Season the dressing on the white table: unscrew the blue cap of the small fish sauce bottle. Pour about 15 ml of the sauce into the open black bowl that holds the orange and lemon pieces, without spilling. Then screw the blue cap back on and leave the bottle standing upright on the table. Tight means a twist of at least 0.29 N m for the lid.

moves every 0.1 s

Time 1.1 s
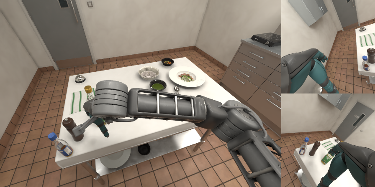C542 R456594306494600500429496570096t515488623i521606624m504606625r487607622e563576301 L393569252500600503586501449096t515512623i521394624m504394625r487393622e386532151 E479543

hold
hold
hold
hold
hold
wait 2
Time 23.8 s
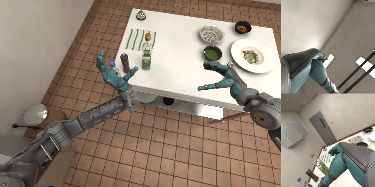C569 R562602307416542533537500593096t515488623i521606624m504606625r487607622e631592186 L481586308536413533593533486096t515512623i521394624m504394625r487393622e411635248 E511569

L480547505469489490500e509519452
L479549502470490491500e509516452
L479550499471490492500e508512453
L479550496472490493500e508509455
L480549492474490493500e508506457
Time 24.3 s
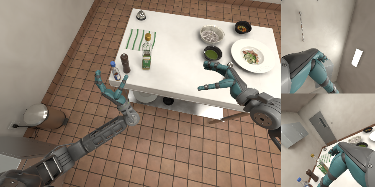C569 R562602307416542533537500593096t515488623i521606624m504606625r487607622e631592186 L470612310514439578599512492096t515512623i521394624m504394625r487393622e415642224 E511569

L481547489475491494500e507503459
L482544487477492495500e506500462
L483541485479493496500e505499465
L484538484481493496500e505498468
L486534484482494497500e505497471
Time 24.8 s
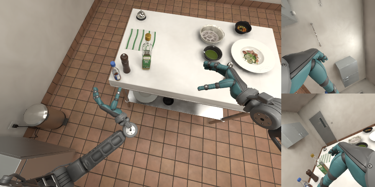C569 R562602307416542533537500593096t515488623i521606624m504606625r487607622e631592186 L460636304498473596600503503096t515512623i521394624m504394625r487393622e418642205 E511569

L488529485485495497500e505496475
L489525486487496498500e504496479
L491521488489496498500
L493516490492497498500
L495511492494498499500
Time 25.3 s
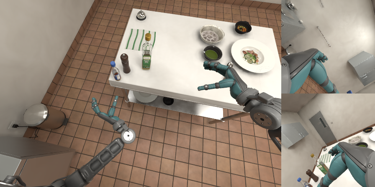C569 R562602307416542533537500593096t515488623i521606624m504606625r487607622e631592186 L454649298490495599599500510096t515512623i521394624m504394625r487393622e419640195 E511569

L497506495
L499503498498499500500
hold
hold
hold
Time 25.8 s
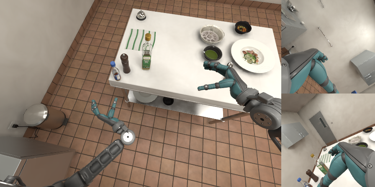C569 R562602307416542533537500593096t515488623i521606624m504606625r487607622e631592186 L454651296489499599599500511096t515512623i521394624m504394625r487393622e420640194 E511569

B503500500
B513500500
B529500500
B544500500
B553499500
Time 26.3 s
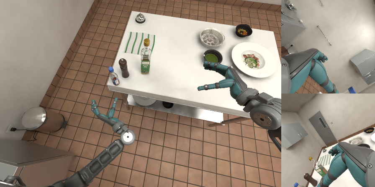C569 R562602307416542533537500593096t515488623i521606624m504606625r487607622e630592183 L454651296489498599599500511096t515512623i521394624m504394625r487393622e419640191 E511569

L500499502 B555499500
B549500500
B536500500
B519500500
hold
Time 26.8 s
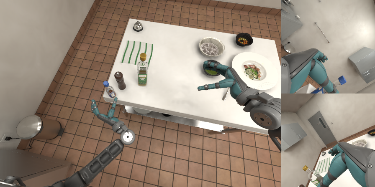C568 R562602308416542533537500593096t515488623i521606624m504606625r487607622e630592186 L454651297488498599599500512096t515512623i521394624m504394625r487393622e420640193 E511569

hold
hold
hold
hold
hold
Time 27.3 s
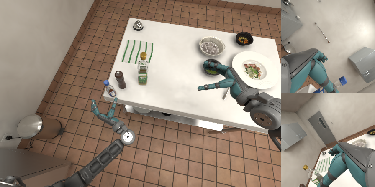C569 R562602307416542533537500593096t515488623i521606624m504606625r487607622e631592186 L454651296489498599599500511096t515512623i521394624m504394625r487393622e420640194 E511569

R487500499499500497500t500508501i500493501m500492500r500492500 L501502502500499500500t500492501i500507501m500508500r500508500
R473501498497500494500t500512501i500488501m500488500r500488500 L502504504500498500500t500489501i500512501m500512500r500512500
R458501497496500491500t500512501i500486501m500488500r500488500 L502505506500497500500t500492501i500507501m500511500r500511500
R451501496495500488500t500512500i500488500m500488500r500488500 L502506507500497500500t500495500i500505500m500505500r500505500
R447500495495500487500t500512500i500489500m500488500r500488500 L503507508500497500500t500495501m500501500r500502500
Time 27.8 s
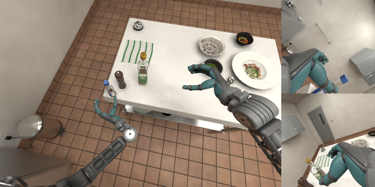C569 R544603306423556530537500593071t515504624i521589626m504591625r488591622e625604195 L454653299484498599599500516081t515501624i521405626m504406625r488405622e423641196 E511569

R447500495495500487500t500512500i500489500m500488500r500488500 L503507508500497500500t500487501i500508501m500502500
R447501495495499487500t500505500i500498500m500499500r500494500 L504507508500497500500t500496500i500501500
R446501495495499487500t501518498i500491499m500496499r500495500 L504507507500496500500t500490500i500505500m500504500
R446503497495500487500t500503500i500497500m500498500 L503507508500496500500t500506499i500497499m500499500
R446505498495500487500t501517498i500488499m500492499e457507558 L502508508500497500500m500499500
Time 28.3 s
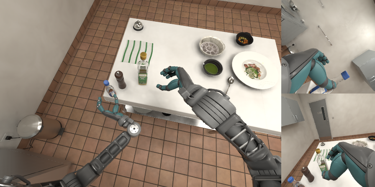C569 R518605303437574525537500593045t516519624i521578625m504582625r488580622e608617223 L456657303478498598598500522070t515494625i521409626m504408625r488406622e429643200 E511569

R447508501495500488500t499494500i500502500m500497500 L502509507500497500500
R448510503495500488500t499494500i500503500 L503509506500497500500
R449515507495500488500 L503509506500497499500
R450517510496499489500 L501509506499497499500t500501500
R452520512496499490500e455493530 L501509505499496500500
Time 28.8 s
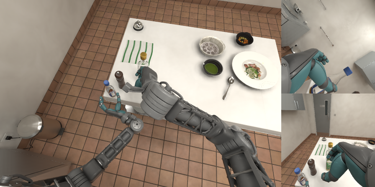C569 R492612306454587518536500593050t514514624i521579625m504579625r488580622e583617246 L457662306473498596596500527077t515499624i521407625m504407625r488406622e435644205 E511569

R454522514496500491500e457491525 L502509504500496500500
R455524516496500491500e456491521 L502510504500497500500e505501512
R456524516497500491500e456491517 L500510505500497500500e501501514
R462521514497500492500 L500509504e500502513
R471516511498500494500e471487512 L500506503500498500500e500501510
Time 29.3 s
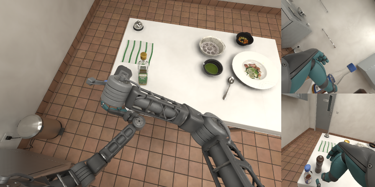C569 R471624314468594512537500593050t514514624i521579625m504579625r488580622e561612257 L457666308468498595595500532078t515500624i521407625m504407625r488406622e438644211 E511569

R479512508499500496500e484483513 L501505502e500500507
R485508506499500497500e491482512 L501504501500499500500
R492504503e496488508
L500500500
hold
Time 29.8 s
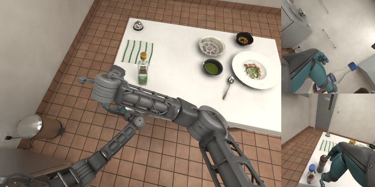C569 R466627315471595511537500593050t514514624i521579625m504579625r488580622e555605261 L457667308467498594594500533078t515500624i521407625m504407625r488406622e438644213 E511569

hold
R498504501 L497502508500498500500
R495508502e499496502 L494504516500496500500e504500519
R492513503e499491505 L492504526500494500500e505499531
R491515505e499487507 L489504531500493500500e506497535
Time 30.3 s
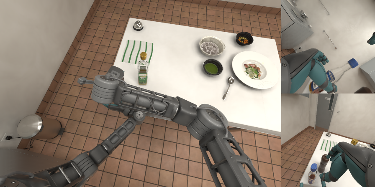C569 R464630316471595511537500593050t514514624i521579625m504579625r488580622e555604262 L455669316461498592592500539078t515500624i521407625m504407625r488406622e439644220 E511569

R491517504e497488507 L487504533500493499500e508496533
R492516504e496489506 L486503531499494499500
R492514503e496491505 L487501527
R493511502e496493503 L489500521500498500500
R495508501e496496502 L492500515500499500500
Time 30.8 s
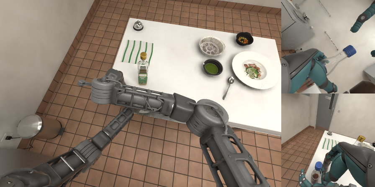C569 R460637318471595511536500593050t514514624i521579625m504579625r488580622e553599265 L448670329454498589589500546078t515500624i521407625m504407625r488406622e442642233 E511569

R497506501 L495500511
R499504501
hold
L500500500
hold
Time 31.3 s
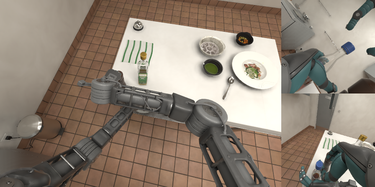C569 R459639318471595511537500593050t514514624i521579625m504579625r488580622e552599265 L447670331454498589589500546078t515500624i521407625m504407625r488406622e442642235 E511569

hold
Lt500491500i500508500m500508500r500507500
Lt500484500i500517500m500513500r499516500
Li503507502m498508503r497512502
Li502517499m500516497r498516498
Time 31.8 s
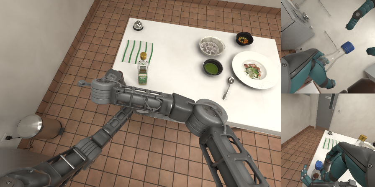C569 R459639318471595511537500593050t514514624i521579625m504579625r488580622e552599265 L447670331454498589589500546053t515486624i522418626m503417627r486419623e442642235 E511569

Lt500494500i502517498m500516496r500516497
Lt500495500m501516496r501516497
Li499516496m501515494r502515495
Lt500499500i498515494m501514493r502514494
Lt500502500i498515494m501514493r502514493
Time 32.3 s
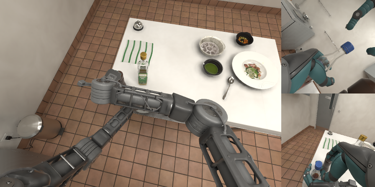C569 R459639318471595511537500593050t514514624i521579625m504579625r488580622e552599265 L447670331454498589589500546021t515481624i522446620m505443617r488444615e442642235 E511569

Lt500504500i498514493m500513492r502513492
Lt500503500i498513492m500512491r501512492
Li498513491m500512490r501512491
L500501500i498511491m501511490r502511490
L500503500i498511489m500510489r502510490
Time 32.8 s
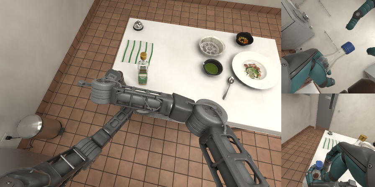C569 R459639318471595511537500593050t514514624i521579625m504579625r488580622e552599265 L447670331454498589589500546006t515484624i519465608m505462603r490463601e442642235 E511569

L500505500i500511489m501509489r501509489
L500506500t499503501i501510488m500506490r501506491
L500506500t499501501i502507490m500503492r500503493
Lt498499501i501504493m500502493r500503492
L501506498t497497501m500502492r500504491
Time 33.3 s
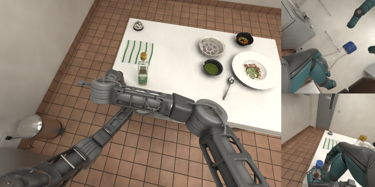C569 R459639318471595511537500593050t514514624i521579625m504579625r488580622e552599265 L447671332454498589589499546005t516490625i520472598m505468594r491469593e443641236 E511569

Lt496490499m501504491r500505490
L500506497500499501500
hold
Lt509497500r501501494
Lt513500500r502502493
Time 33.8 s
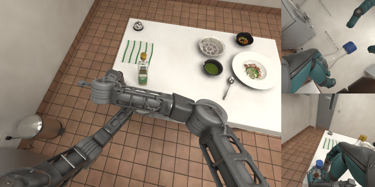C568 R459639318471595511537500593050t514514624i521579625m504579625r488580622e552599265 L447671332453499588588499547000t518485625i520471598m506468593r491470591e443641236 E511569

Lt514500500
Lt504499500r502503491
Lt493498501m500503493r501504490
R500501499t501505500i500495500m500496500r500495500 Lt483496500r499505490
R497503501
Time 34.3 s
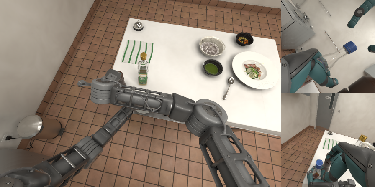C568 R459639318471595511537500593049t515515624i521579625m504578625r488579622e552599265 L447671332454498589589500546003t524488625i520471598m506469592r492470590e443641236 E511569

R493506504t500505500i500495500m500496500r500495500 L501506496
R488509506499500500500t500504500i500498500m500499500
R486511507t501515498i500492499m500497500
R489512505t500504500i500497500m500499500
R494511503t501513497i500492498m500495499
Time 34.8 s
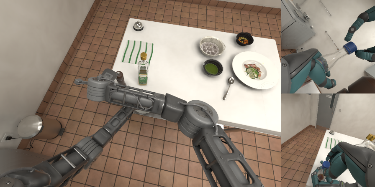C568 R453643322471595510537501593030t515527623i521570625m504573625r488574622e546599264 L447671332453499588589499547002t517487625i520472597m506469592r491470590e443641236 E511569

R498508500t499493501i500504500m500500501
R499506499i500504501
Rt499490502i500506501m500502501
Rt500496501i500502501
hold
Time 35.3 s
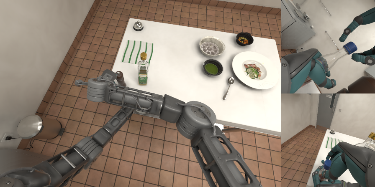C568 R452645322471595510537501593039t515520625i521574626m504573626r488574622e544600263 L447671332453499588589499547002t517487625i520472597m506469592r491470590e443641236 E511569

Ri500499500
hold
hold
hold
hold
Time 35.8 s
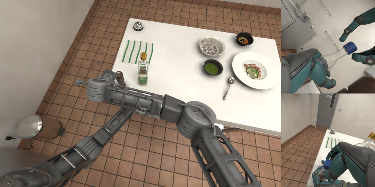C568 R453645322471595510537501593038t515520625i521573625m504573626r488574622e544600263 L447671332453499588589499547002t517487625i520472597m506469592r491470590e443641236 E511569

R501501497
hold
hold
hold
Rt500506500i500495500m500495500r500495500
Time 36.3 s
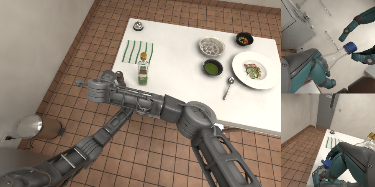C568 R453645322471595510537501593038t515520625i521573625m504573626r488574622e545600263 L447671332453499588589499547002t517487625i520472597m506469592r491470590e443641236 E511569

hold
Rt500506500i500495500m500495500r500495500
Rt500505500i500499500m500494500r500495500
Rt500505500m500494500r500495500
Rt500505500m500499500r500495500
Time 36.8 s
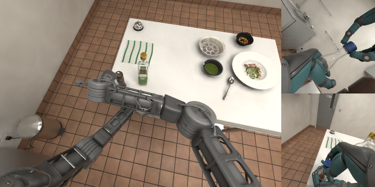C568 R453645322471595510537501593024t515529625i521569626m504566626r488565622e545600263 L447671332454498589589499546002t517487625i520472598m506469592r491470590e443641236 E511569

Rt500505500r500495500
Rt501512496i500492498m500494498
Rt503525490i499483495m500488496
Rt503526489i499482495
Ri499483495m501488496r500499500
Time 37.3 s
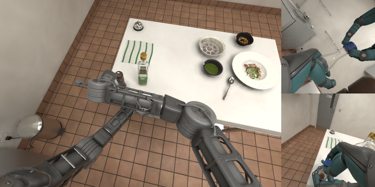C568 R453645322471595510537501593019t516533624i521567625m503566626r488561622e545600263 L447671332454499589589499546002t517487625i520472597m506469592r491470590e443641236 E511569

hold
Rt502525490r500499500
hold
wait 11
R501501499499494500500
R502501499499489500500
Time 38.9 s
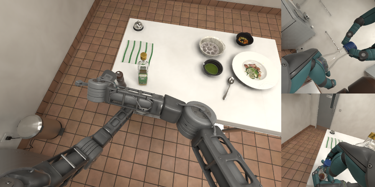C568 R453645322471595509534501594019t516532624i521567625m504566626r488560622e545600264 L447671332453499589589499547002t517487625i520472597m506469592r491470590e443641236 E511569

R503501499500486500500
R502501498500486501500t500527488i500482494m501488495e516496503
R502501499500485501500t499531486i500480493m501488495
R502500500500486500500t499535483i499477492m501487495
R501500499499491500500t499536482i498476491
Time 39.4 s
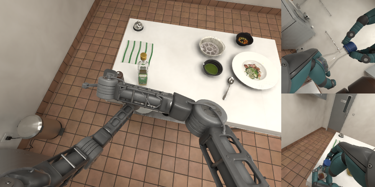C568 R454646322470595503511501599018t518532624i522567625m504564625r488560622e553599265 L447671332453499588588499547002t517487625i520472597m506468592r491470590e444641236 E511569

hold
Rt498536482
hold
R500500498500499500500
R500501499500495500500
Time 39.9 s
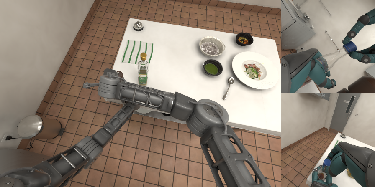C568 R454646322470595501508501600018t519532624i519568625m504563625r488560622e553599265 L447671332453499588588499547002t517487625i520472597m506468592r491470590e444641236 E511569

R500501499500491501500t497536482
R501500499499488501500
R501500498499488500500
Rt495536481
R500500499
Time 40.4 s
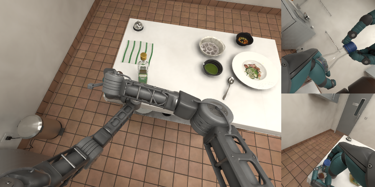C568 R454646322470595497492501600018t520532624i519567625m504563625r488560622e556598265 L447671332453499588588499547002t517487625i520472597m506468592r491470590e444641236 E511569

Rt493536481
hold
R501500498500498501500
R500501499500493501500
R500501499499488500500t492536482
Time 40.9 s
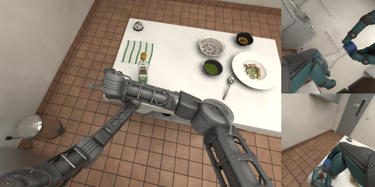C569 R454646322469595496489501599018t519532624i519567625m504563625r488560622e557598265 L447671332453499588588499547002t517487625i520472597m506468592r491470590e444641236 E511569

R500500499499490500500
hold
Rt490536482i502475491m501489496
hold
R500500499500498500500
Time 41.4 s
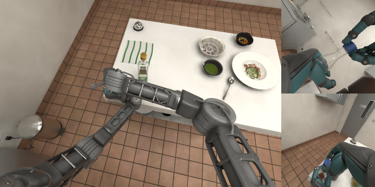C568 R454646322470595493482501598017t519533624i522567625m503563625r488560622e558598265 L447671332453499588588499547002t516487625i520472597m506469592r491470590e444641237 E511569

R500500499500493500500i498477492
R500500500499488501500
R501500500499489501500
hold
hold
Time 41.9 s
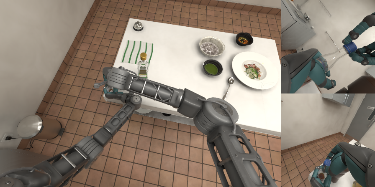C568 R454646322471595490471501596017t520533624i520567625m502562625r488560622e559597266 L447671332452499588588499548002t516488624i520472597m506469591r491471589e444641237 E511569

hold
L500507496
hold
R499500498
R499501497
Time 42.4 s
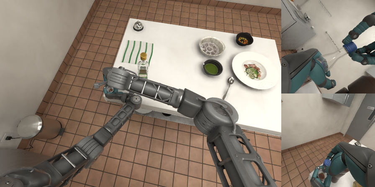C568 R454646322471595490471501596017t520533624i520567625m502562625r488560622e559597266 L447671332452499588588499548002t516488624i520472597m506469591r491471589e444641237 E511569

hold
hold
hold
R500500499500492500500e503494503
R501500499500487500500
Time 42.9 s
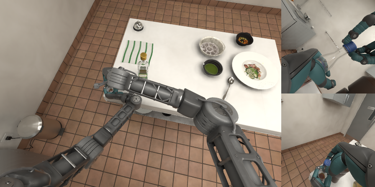C569 R453646322471595489468501595017t520533624i520567625m502562625r488560622e559596266 L447671332452499588588499548002t516488624i520472597m506469591r491471589e444641237 E511569

R501500500
R500500499499495501500t489535481i500476491m503490496
hold
hold
R501500498499492500500
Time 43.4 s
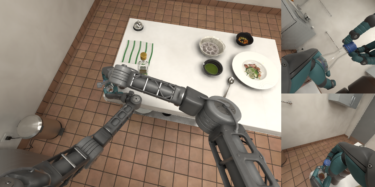C568 R453645322471595487461501592017t521533624i521567625m504562624r488560622e560595266 L447671332452499588588499548002t516488624i520472597m506469591r491471589e444641237 E511569

R500500499499487500500t489536481m501491497
R500500499500489500500
R500500498500494501500
hold
hold
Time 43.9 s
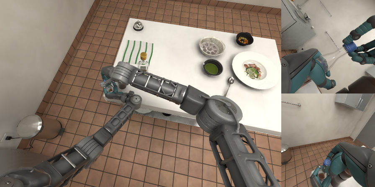C569 R454645322473595484451500587017t521533624i521567625m503562624r488560622e560595267 L447671332452499588588499548002t516488624i520472597m506470591r491471589e444641237 E511569

R500500499499493500500
R500500499499487500500
hold
R501501499500495500500t491535481i499477491m502488495
Rt499529487i498482494m502483494
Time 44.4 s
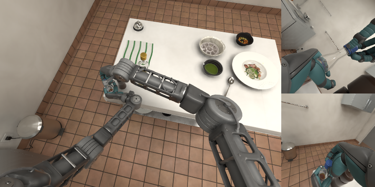C568 R453645322475595481441501581015t501536621i523564625m504570627r488560622e560594267 L447671333453499588588499547002t515488624i520472597m506470590r491471588e444641237 E511569

R502502500t508529487i498483493m501479492
R500501498t515527489i498486494m500478491r499501500
Rt519527489i498488495r499500500
Rt521528489
hold
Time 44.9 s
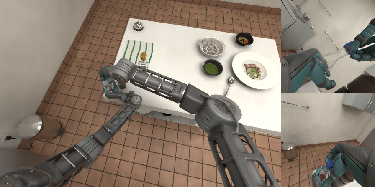C568 R453645321475595481440500580012t496538619i522560624m506570627r487561622e559594267 L447671333453499588588500547002t515488624i520472597m506470590r491471588e444641237 E511569

R502501500t522529488i498487494m499478491r501499500
R500501498500500500500t523530488
Rt524530487
R500501498t523531486i498484493 L499507494
hold
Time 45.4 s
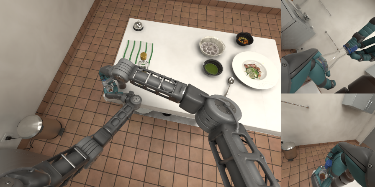C568 R453645321475595481440500580018t507534623i522565625m504569627r488560622e559594267 L447671332453499588588499547002t515488624i520472597m506470590r491471588e444641237 E511569

Rt517534484i498479492m500480492
hold
hold
Rt505527488i498483494m502489495
Rt500510497i499494498m501497499
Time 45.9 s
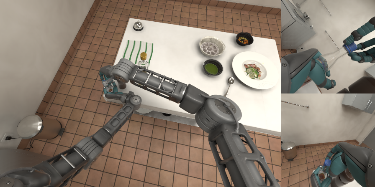C568 R453645321475595481440500580018t518533624i523566625m502564625r488560622e560594267 L447671332454499589589499546002t516487624i520472597m506470590r491471588e443641236 E511569

Rt498499500i500501500m500502501r500501500
Rt498497500i500503500m500504501r500504500
Rt499496500i500505500m500506500r500506500
Rt500485499i499513500m501513499r500515500
Rt500487500i499509500r500514500
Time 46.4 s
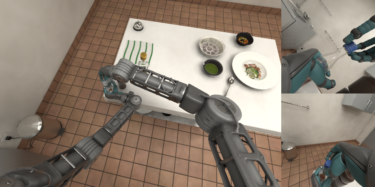C568 R453645321475595481440500580032t515526624i523573625m502572625r488567622e559594267 L447671332454499589589499546002t516487624i520472597m506470590r491471588e443641236 E511569

Rt500491500i499504500m501505500
Rm501499500
Ri499498500
hold
hold
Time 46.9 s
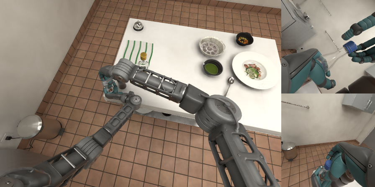C568 R453645321475595481440500580045t515517624i521576625m504577625r488577622e559594267 L447671332453499588588499547002t516487624i520472597m506470590r491471588e444641236 E511569

hold
hold
R501501499499500500500
R501501500
hold
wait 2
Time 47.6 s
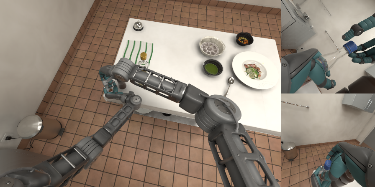C568 R453645321475595480440501580045t515517624i521576625m504577625r488577622e559594267 L447671332453499588588499547002t516487624i520472597m506470590r491471588e444641236 E511569

R500499498 L500505495
R500496498e500495500 L500502495e500495499
R501490499e500488500 L500496495e500489500
R501484499e500482500 L500488497e500482500
R500479500e500479500 L500478500e499479499
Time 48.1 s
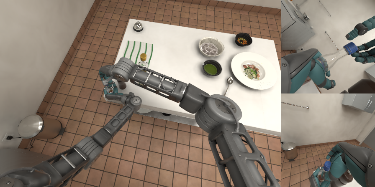C569 R453645321475595480440501580045t515517624i521576625m504577625r488577622e559593267 L447673331453499588589500547001t515487624i520472597m506470590r491472587e444641236 E511569

R500473501e500477500 L499472502e498478498
R500474500e500477500 L499473500e498478498
R500476500e500477500 L500476500e499478499
R500478500e500478500 L500477500e500478499
R500477500e500478500 L500477501e500478499
